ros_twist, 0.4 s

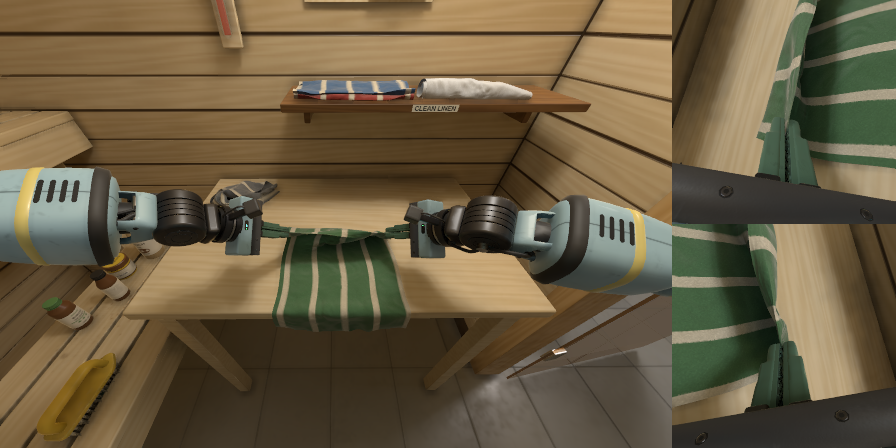R 597 -134 891, 57 51 -64, 75 -1 66, 2. L 591 124 899, 50 -60 -63, -79 0 -62, 2. Base. Head 0 42. Camera 216 0 1262, 74 0 -67, 0 -100 0

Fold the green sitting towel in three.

right_twist: {linear: {x: -0.070, y: -0.002, z: -0.050}, angular: {x: 0.00, y: -0.26, z: 0.00}}
right_gripper: {position: 0.001}
left_twist: {linear: {x: -0.075, y: 0.001, z: -0.056}, angular: {x: 0.00, y: -0.24, z: -0.01}}
left_gripper: {position: 0.000}
cmd_vel: {linear: {x: 0.000, y: 0.000}, angular: {z: 0.000}}
head: {pan: 0.00, tilt: 0.00}
